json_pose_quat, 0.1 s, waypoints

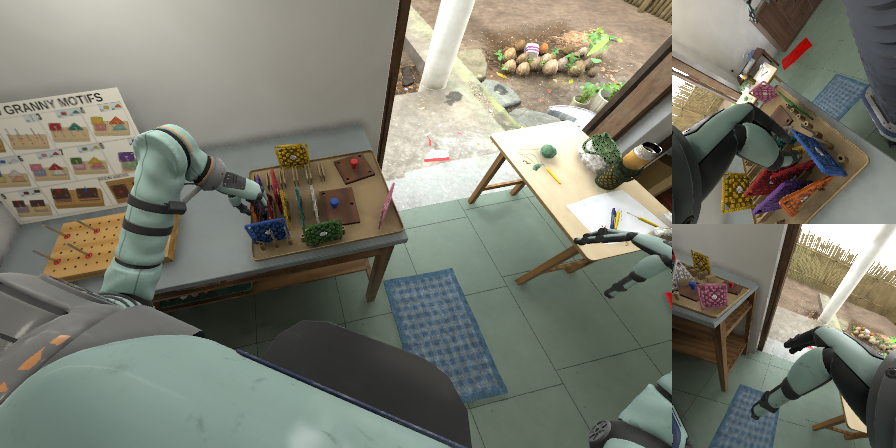R 421 -338 175, -15 40 -91, 94 34 0, 81, tips 13 -10 103, 18 89 104, 3 90 105. L 343 318 145, 1 5 -100, -44 89 4, 6, tips 13 -26 104, 13 -53 105, 6 -36 62. Base. Head 20 54. Camera 103 25 617, 48 20 -85, 34 -94 -3
{"right": {"position": [0.421, -0.338, 0.175], "rotation": [0.179, -0.562, -0.798, -0.124], "gripper": 0.081, "thumb": [0.013, -0.010, 0.103], "index": [0.018, 0.089, 0.104], "middle": [0.003, 0.090, 0.105]}, "left": {"position": [0.343, 0.318, 0.145], "rotation": [0.011, -0.228, 0.973, 0.023], "gripper": 0.006, "thumb": [0.013, -0.026, 0.104], "index": [0.013, -0.053, 0.105], "middle": [0.006, -0.036, 0.062]}, "base": [0.000, 0.000, 0.000], "head": [0.347, 0.941]}

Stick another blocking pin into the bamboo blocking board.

{"right": {"rotation": [0.179, -0.562, -0.798, -0.125]}, "left": {"position": [0.352, 0.275, 0.131], "rotation": [0.002, -0.192, 0.981, 0.008], "thumb": [0.013, -0.025, 0.104]}, "head": [0.337, 0.939]}
